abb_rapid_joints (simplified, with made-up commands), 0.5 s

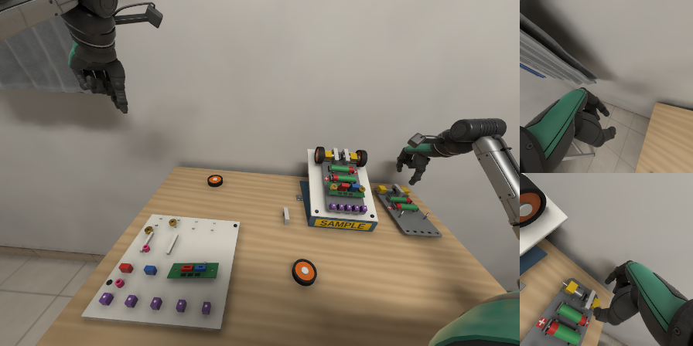R joints 12 61 34 88 47 -82 -2, 450 -661 944, -5 -14 -99, 93 -38 1, 34, tips 15 13 124, 15 80 125, 6 43 74, -10 40 65, -22 39 59. L joints 113 10 -73 47 53 -95 58, 699 116 1122, 0 0 -100, -88 -47 0, 12, tips 15 -28 124, 15 -66 125, 6 -44 74, -10 -40 66, -21 -39 59. Torso joints 201. Base. Head -20 26. Camera 165 -32 1265, 75 -31 -58, -34 -94 6
T_ROB_R: MoveAbsJ [11.9,61.3,33.7,87.9,46.9,-82.1,-2.4], v10, fine, tool0;
T_ROB_R: g_MoveTo 33.6;
T_ROB_R: Set_thumb [15.3,12.9,124.4];
T_ROB_R: Set_index [15.0,79.5,125.3];
T_ROB_R: Set_middle [6.3,43.5,73.8];
T_ROB_R: Set_ring [-10.2,40.1,65.0];
T_ROB_R: Set_little [-21.7,39.4,59.4];
T_ROB_L: MoveAbsJ [113.3,10.2,-72.7,47.2,52.9,-95.0,57.6], v10, fine, tool0;
T_ROB_L: g_MoveTo 12.1;
T_ROB_L: Set_thumb [14.7,-27.8,124.2];
T_ROB_L: Set_index [14.8,-66.2,125.4];
T_ROB_L: Set_middle [6.5,-43.6,73.7];
T_ROB_L: Set_ring [-9.6,-40.1,65.7];
T_ROB_L: Set_little [-21.4,-39.5,59.1];
Set_torso [201.3];
Set_base [0.0,0.0,0.0];
Set_head [-20.4,25.9];

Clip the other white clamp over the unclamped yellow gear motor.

T_ROB_R: MoveAbsJ [12.8,61.6,32.5,87.7,47.4,-81.9,-2.2], v10, fine, tool0;
T_ROB_R: g_MoveTo 33.2;
T_ROB_R: Set_thumb [15.3,13.3,124.3];
T_ROB_R: Set_index [15.1,79.6,125.3];
T_ROB_R: Set_middle [6.3,43.5,73.9];
T_ROB_R: Set_ring [-10.2,40.1,65.8];
T_ROB_R: Set_little [-21.4,39.5,59.4];
T_ROB_L: MoveAbsJ [113.3,10.3,-72.7,47.6,52.9,-95.2,57.8], v10, fine, tool0;
T_ROB_L: g_MoveTo 12.4;
T_ROB_L: Set_thumb [14.8,-27.6,124.2];
T_ROB_L: Set_index [15.4,-66.2,125.3];
T_ROB_L: Set_middle [6.3,-43.8,73.5];
T_ROB_L: Set_ring [-9.7,-40.3,65.3];
T_ROB_L: Set_little [-20.7,-39.5,59.3];
Set_base [-2.1,-1.6,-0.2];
